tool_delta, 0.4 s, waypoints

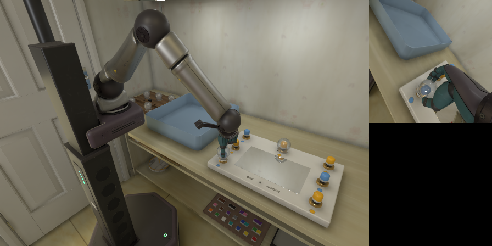R 136 518 665, 0 100 0, 23 0 97, 48, tips 15 16 124, 24 78 125, 7 79 125, -10 43 56, -22 42 51. Base. Camera 606, -3 49 87, 100 5 0

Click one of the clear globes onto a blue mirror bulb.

R500500510500500501486t504532492i499484497m499485496r500500500l500500500 B500500500
